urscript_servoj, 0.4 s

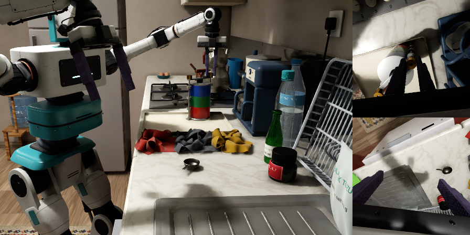R joints 139 45 -109 96 -72 88 -133, 508 -241 270, 38 0 -93, 0 100 0, 128. L joints 132 64 -112 71 102 -111 -58, 449 501 211, 0 -1 -100, 90 44 0, 22. Torso joints 336. Base. Camera 1061 -867 446, -48 83 -29, 86 50 0
servoj([2.4198, 0.7887, -1.9092, 1.6720, -1.2508, 1.5411, -2.3221]) # right
rq_move(0) # right
servoj([2.3033, 1.1124, -1.9553, 1.2338, 1.7800, -1.9365, -1.0144]) # left
rq_move(211) # left
set_torso([0.336])
set_base([0.000, 0.000, 0.0000])

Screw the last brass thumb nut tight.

servoj([2.4202, 0.7876, -1.9090, 1.6725, -1.2506, 1.5414, -2.3208]) # right
servoj([2.2992, 1.1180, -1.9450, 1.2381, 1.7692, -1.9414, -1.1135]) # left
rq_move(255) # left
set_base([0.000, 0.000, 0.0001])
